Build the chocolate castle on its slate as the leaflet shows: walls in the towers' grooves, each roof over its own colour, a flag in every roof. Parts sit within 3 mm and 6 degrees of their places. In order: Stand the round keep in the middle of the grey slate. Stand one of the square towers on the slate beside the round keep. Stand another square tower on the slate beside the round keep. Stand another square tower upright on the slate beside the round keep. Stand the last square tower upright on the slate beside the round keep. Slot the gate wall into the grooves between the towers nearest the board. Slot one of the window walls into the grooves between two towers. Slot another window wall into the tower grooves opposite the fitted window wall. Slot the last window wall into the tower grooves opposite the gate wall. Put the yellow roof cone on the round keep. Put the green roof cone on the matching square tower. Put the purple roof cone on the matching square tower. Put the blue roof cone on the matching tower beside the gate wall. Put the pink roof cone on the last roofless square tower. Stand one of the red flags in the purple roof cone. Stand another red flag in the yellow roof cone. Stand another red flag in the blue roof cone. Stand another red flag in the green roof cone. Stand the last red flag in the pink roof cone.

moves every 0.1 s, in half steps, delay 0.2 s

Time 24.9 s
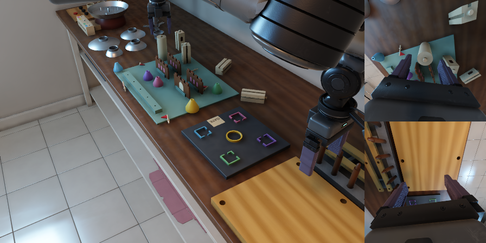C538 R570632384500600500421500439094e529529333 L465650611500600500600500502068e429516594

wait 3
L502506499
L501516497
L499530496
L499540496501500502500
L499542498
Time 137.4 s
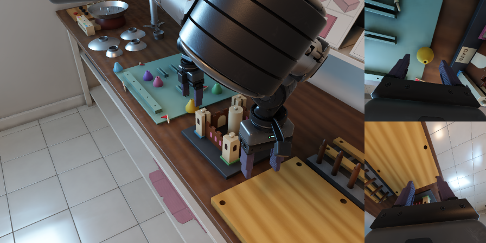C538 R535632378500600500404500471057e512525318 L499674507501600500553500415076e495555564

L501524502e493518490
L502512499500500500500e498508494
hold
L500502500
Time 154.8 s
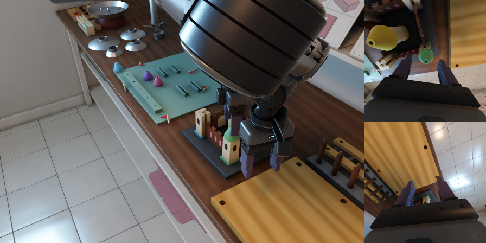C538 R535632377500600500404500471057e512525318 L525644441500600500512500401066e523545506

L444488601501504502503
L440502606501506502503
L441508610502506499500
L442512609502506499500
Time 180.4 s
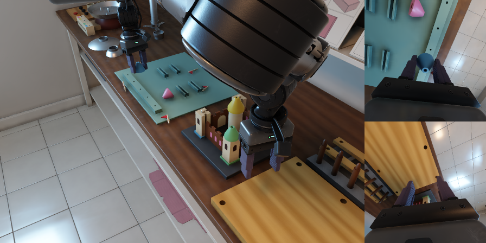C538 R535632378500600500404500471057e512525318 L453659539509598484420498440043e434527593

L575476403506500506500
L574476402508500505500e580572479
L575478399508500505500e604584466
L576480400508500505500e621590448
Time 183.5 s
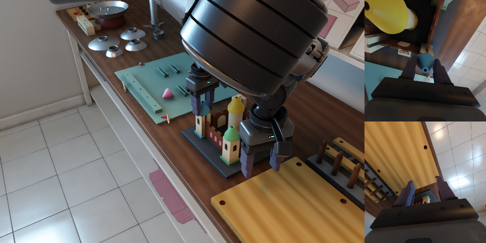C538 R535632378500600500404500471057e512525318 L507657469500600501421500439043e512558536

hold
L500502500500500500523
hold
hold
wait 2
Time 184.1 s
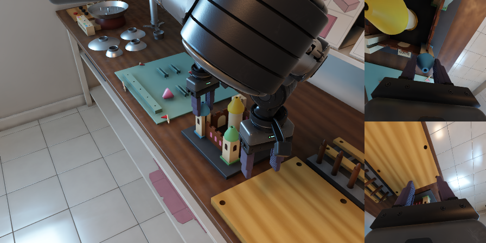C538 R535632378500600500404500471057e512525318 L508657469500600500421500439045e512558536

hold
hold
hold
L500492500
L500478500
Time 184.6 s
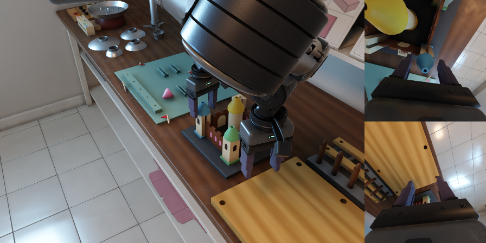C538 R535632378500600500404500471057e512525318 L507658469500600500421500439066e512558536

L500458500
L507442503500500500497
L536444512502494499500e529444508
L569454525502486496500e529436512
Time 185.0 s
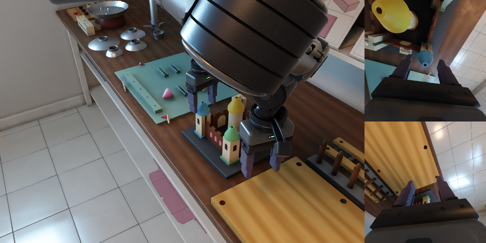C538 R535632378500600500404500471057e512525318 L509647469500600500421500439066e514554537

L583464546503472493500
L575476571504460488500
L545494595505452485500
L513512608504450483500
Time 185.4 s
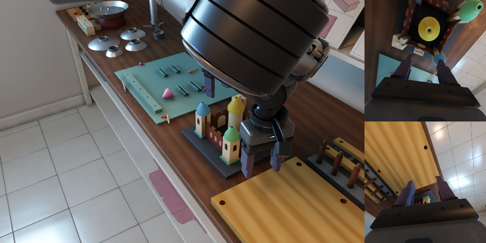C538 R535632378500600500404500471057e512525318 L525641481507600504438507422063e517543544

L477528611502450482500
L454536602500452481500
L436540592499450479500e407526584
L426540584499452479500e402522576
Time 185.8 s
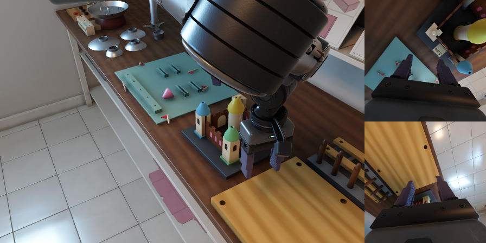C538 R535632378500600500404500471057e512525318 L519647505518598509474514405063e504544563

L423540569497456481500e407512566
L426538558495458482500e416502555
L429534544494462483500e435494543
L434528534494468483500e463490524
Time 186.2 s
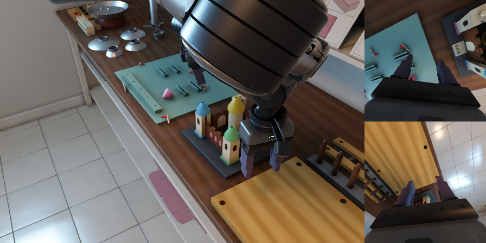C538 R535632378500600500404500471057e512525318 L502656519527595515509513401063e483548578

L436526527495472484500e496494505
L442522521496474486500e512506490
L449518514494478487500e489526490
L452518510494480487500e458546494
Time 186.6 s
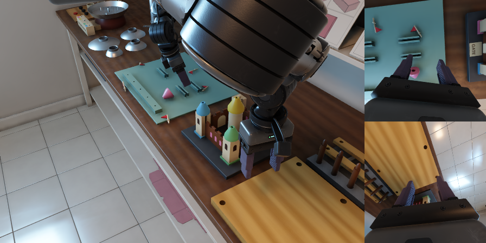C538 R535632378500600500404500472057e512525318 L490660525533593518529508405063e479547580

L447518511495480489500e450556489
L444518505496484491500e456558481
L449520502497488492500e464552478
L464520500498494494500e474538481
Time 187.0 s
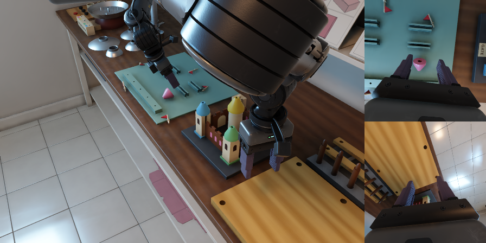C538 R535632378500600500404500471057e512525318 L477664527537591520543502410063e469558578

L483518499e479524490
L498514501e482510498
L504510502e487502502
hold
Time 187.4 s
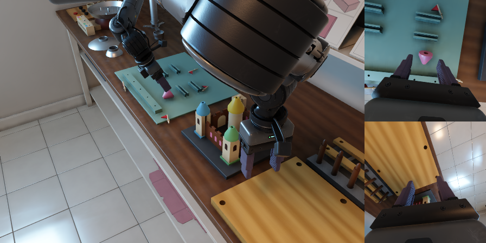C538 R535632378500600500404500471057e512525318 L472668527539590520546500411063e464563576

hold
L500500500
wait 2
L503506501
L507514503e487502502
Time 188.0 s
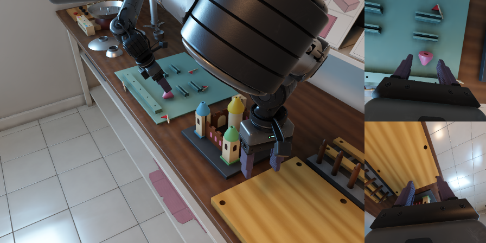C538 R535632378500600500404500471057e512525318 L473669527539590520546500411063e463563576

L512526504e476504504
L516536506e475506502
L519538507e476508499
L513532506e476508499
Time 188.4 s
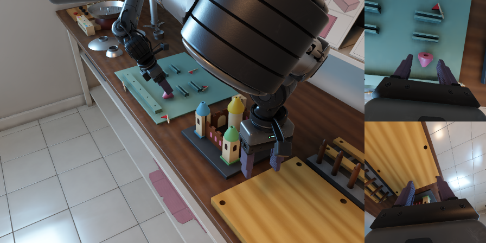C538 R535632378500600500404500471057e512525318 L475673528539590520546500411063e460564576

L508520505e480506499
L504508502e486502500
hold
L500500500
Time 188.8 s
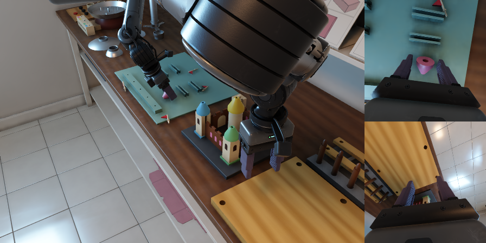C538 R535632378500600500404500471057e512525318 L477679529539590520546500411063e455565576

hold
L500500500500500500474
hold
hold
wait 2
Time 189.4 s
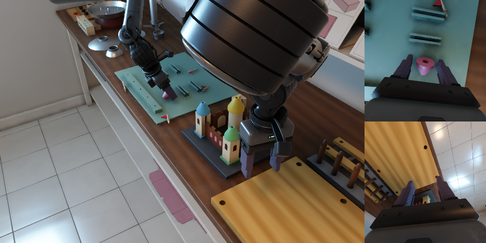C538 R535632378500600500404500471057e512525318 L477679529539590520546500411050e455565576

hold
hold
L502500499500500500492
hold
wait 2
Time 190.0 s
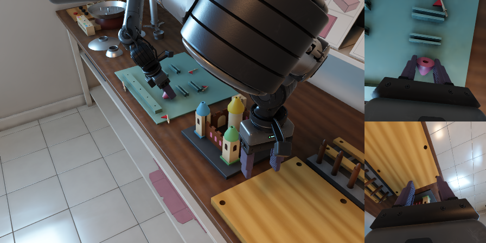C538 R535632378500600500404500471057e512525318 L478679529539590520546500411043e455565576

R499498513500500500506 L498490501
R495494529500498500500 L500478500499498498500
R489490557503492501500 L506458501494496499500e476474522
R487484583506482501500 L512440500484492498500e465454537
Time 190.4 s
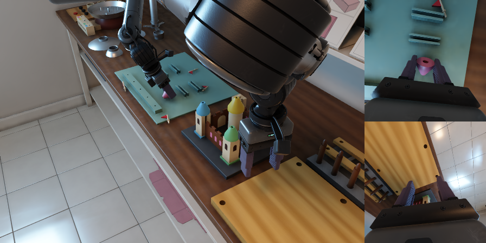C538 R535631382500600500405500470063e514526320 L478676529539590520547499412043e455564577

R483480606508470502500 L517434501468484495500
R480478620511460502500 L527436497452474493500
R479476628514456500500 L531438492443470497500
R479476628514454500500 L530438490441470500500
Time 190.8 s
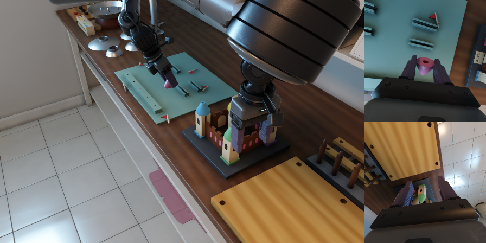C538 R531627406498600508415502448063e526529331 L482662528541591501559474423043e447550587

R480476630515454497500 L531438492439470506500
R480474630517454496500 L531440492440470510500
R479474628517454496500e549506597 L532440491440470515500
R479476628516454495500e545502602 L532440491440472518500
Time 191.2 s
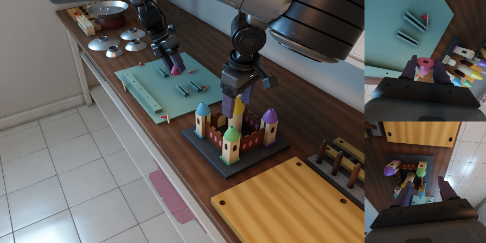C538 R526621435495598518439512422063e539534350 L489648526540587470575450456043e440532593

R478476631516454492500e536506603 L535438492442474521500
R478474631516456492500e527506604 L535438492443476525500
R479474628516456492500e521502598 L537438490442478528500
R480474627518456491500e513498597 L537438490444480532500
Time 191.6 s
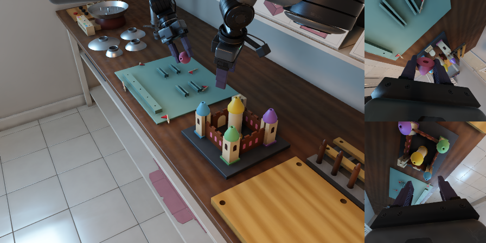C538 R521616460493596526466523409063e548535373 L496636524536576446587451490043e437523594

R480476623518458488500e506496594 L536440489446482535500
R479476618517460489500 L537442488447486537500
R482478607515466490500 L537446483452490533500
R485480594513474491500 L536452479460492531500
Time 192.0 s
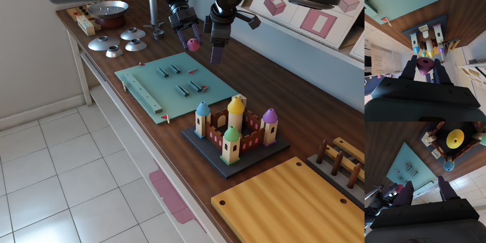C538 R516611488490593536499536407063e549534395 L504623522528556422596477518043e438523595

R487484575508484495500 L533470469472494523500
R490488559505492497500 L528488463484498513500
R495492537 L519502464493500504500
R498496518 L511510469
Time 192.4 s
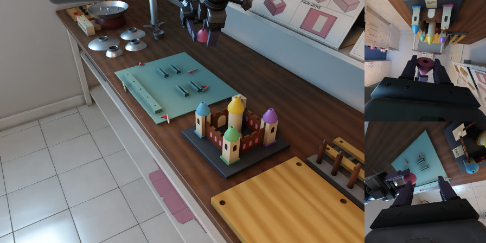C538 R513607505489591541513542410063e547533409 L511616516523542412597499525043e444527594

R498498508 L505510478
L502506489
L501502494
hold
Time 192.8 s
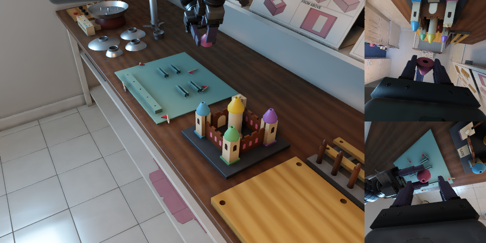C538 R513607508489591541514542410063e547533411 L513617511523542412597500525043e447530594

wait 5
R503500501
hold
R502500499
hold
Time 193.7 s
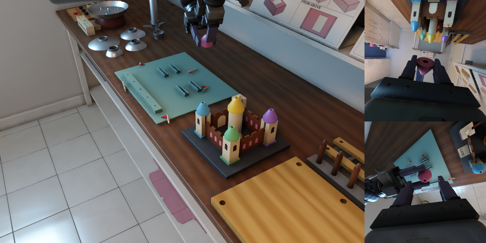C538 R513607508489591541513542410063e547533411 L513618511523542412597499525043e447530594

hold
R499508503
R498516508
R495528515
R493538519
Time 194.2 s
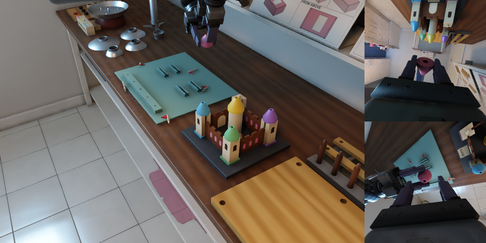C538 R513608508489591541514542410063e546534412 L513618511523542412597499525043e447530594

R493538519
R496532517
R498522508
R501512504
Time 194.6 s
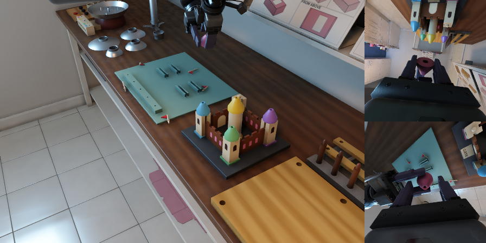C538 R512616512489591541514542410063e544538416 L513618511523542412597499525043e447530594

hold
hold
R499500498499500498475
hold
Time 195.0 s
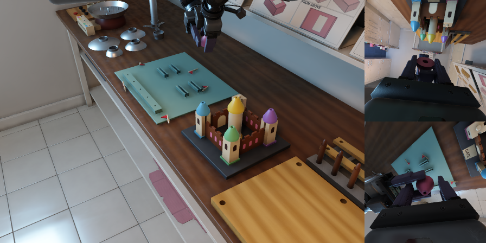C538 R512618513489591541513542410063e543539416 L513618511523542412597499525043e447530594

R498500501
hold
hold
hold
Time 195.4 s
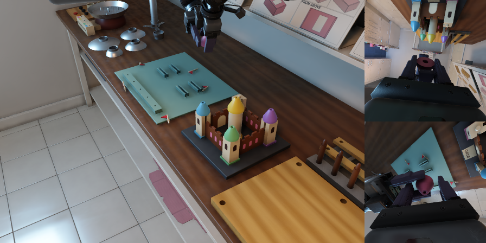C538 R512618513490591540514542410062e543539417 L513618511523542412597499525043e447530594

hold
hold
R500500500500500500495
hold
hold
L500500500500500500521
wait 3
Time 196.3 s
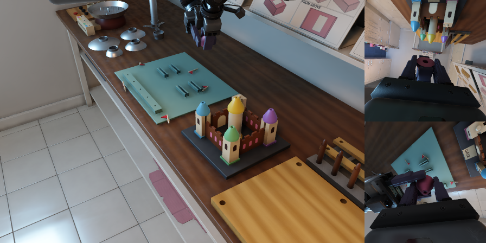C538 R512618513490591541514542410042e543539417 L513618511523542412597499525043e447530593

hold
hold
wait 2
R502490496
R503478491
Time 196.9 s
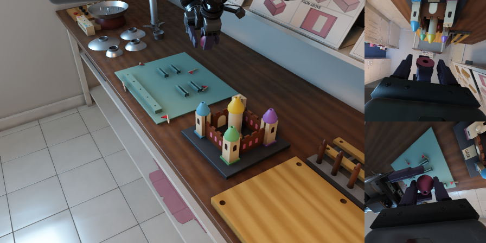C538 R512618513490591541514542410042e543539417 L513618511523542412597499525064e447530593

R505460482
R510450472e518464476
R532470453492500498500
R552502440483500496500
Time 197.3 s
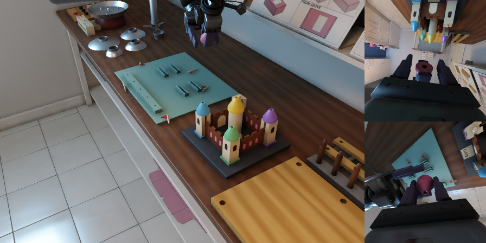C538 R513610509490591541514542410042e546534413 L513618511523542412597499525064e447530594

R561544444478500495500
R564580451472500494500
R559598459471500492500
R554600462473500491500
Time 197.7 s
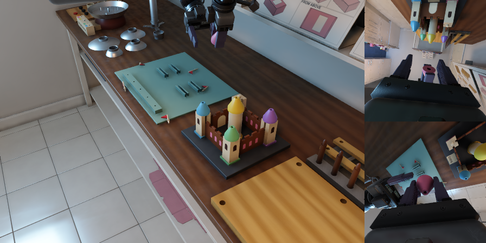C538 R526619497493596525515526405042e547532410 L513618511523542412597499525064e447530593

R546594468476500492500
R539586475478500493500
R528576481482500495500
R522564486486500497500
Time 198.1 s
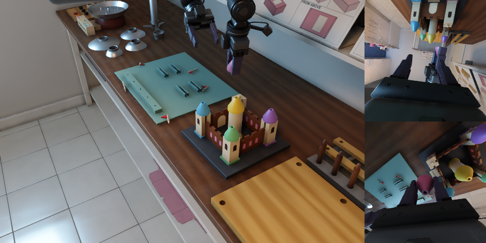C538 R535637491498600509516509402042e542538419 L513618511523542412597499525064e447530593

R514552493493500497500
R506540498
R501526497499500498500
R500514500
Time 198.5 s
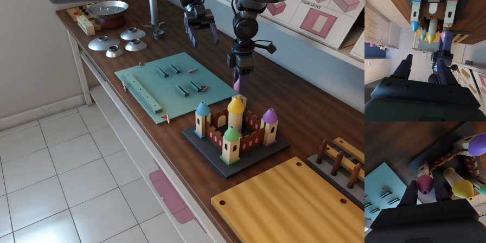C538 R540652488500600500516500401042e537544425 L513618511523542412597499525064e447530593

hold
R500502500
hold
hold
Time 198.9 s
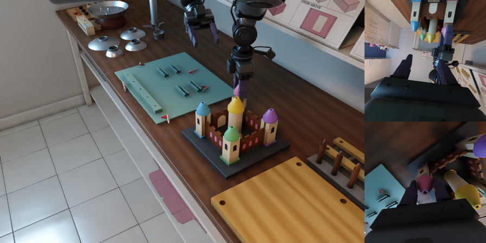C538 R540654488500600500516500401042e537545426 L513618511523542412597499525064e447530593

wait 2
R498502501
R498506501499500503500
R498510501
R498514501
R500516500
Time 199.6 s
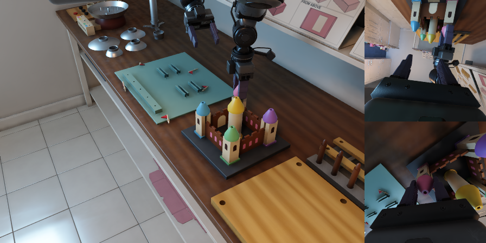C538 R539655488499600500516500401042e536546426 L513618511523542412597499525064e447530594

R500512500
R500508500
hold
R500502500
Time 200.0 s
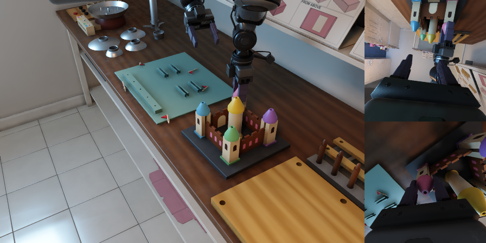C538 R539658488499600500516500401042e535548427 L513618511523542412597499525064e447530593

hold
hold
R500502500500500500524
hold
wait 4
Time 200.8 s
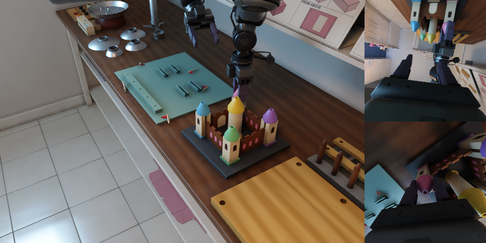C538 R539658488499600500516500401059e535548427 L513618511523542412597499525064e447530593

hold
hold
hold
hold
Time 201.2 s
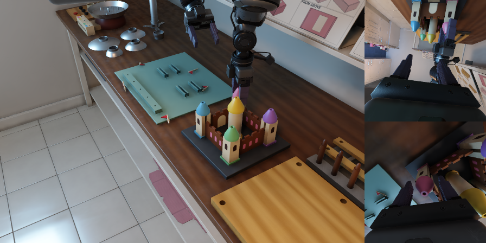C538 R539658488499600500516500401066e534548427 L513618511523542412597499525064e447530594

R500498500
R502496499
R503496498
R503496498
hold
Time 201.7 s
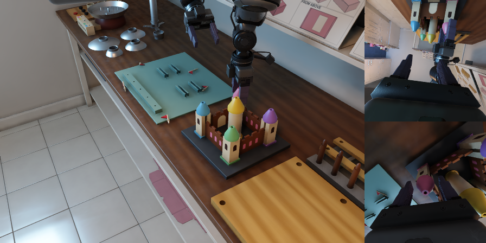C538 R540658488499600500516500401066e535548427 L513618511523542412597499525064e447530594

hold
R499500498500500500472
hold
hold
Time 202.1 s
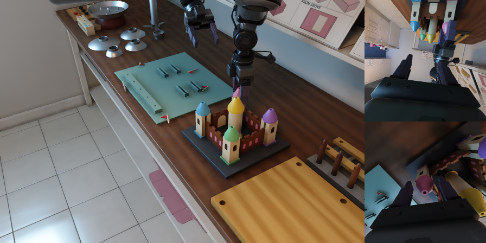C538 R540657488499600500516500401066e535547426 L513618511523542412597499525064e447530594

hold
hold
hold
hold
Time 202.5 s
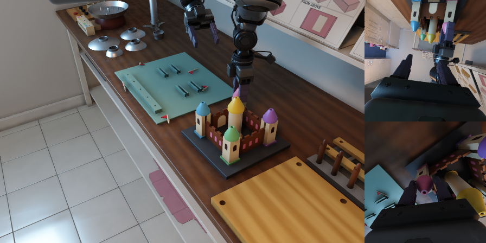C538 R540657488499600500516500401042e535547426 L513618511523542412597499525064e447530594

hold
R500500500500500500495
R498502501
R498502504
R497502502
R497504502
hold
